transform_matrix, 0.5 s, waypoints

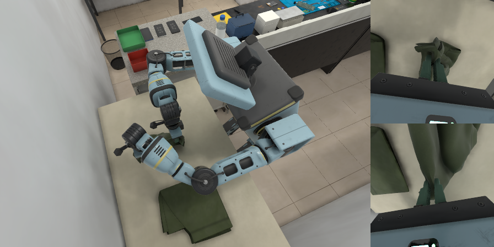R 426 17 184, 1 14 -99, -1 -99 -14, 11. L 606 17 186, 10 -10 -99, -2 -99 10, 7. Base. Camera 498 403 1041, -15 -46 -88, -93 36 -3
right matrix: 1.000 -0.008 0.008 0.426 -0.009 -0.990 0.143 0.017 0.006 -0.143 -0.990 0.184; gripper: 0.011
left matrix: 0.994 -0.022 0.103 0.606 -0.011 -0.995 -0.101 0.017 0.105 0.099 -0.990 0.186; gripper: 0.007
base: 0.000 0.000 0.000

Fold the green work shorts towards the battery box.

right matrix: 1.000 -0.005 0.001 0.396 -0.005 -0.976 0.217 -0.016 0.000 -0.217 -0.976 0.243; gripper: 0.006
left matrix: 0.994 -0.025 0.103 0.576 -0.009 -0.989 -0.151 -0.018 0.106 0.149 -0.983 0.249; gripper: 0.006
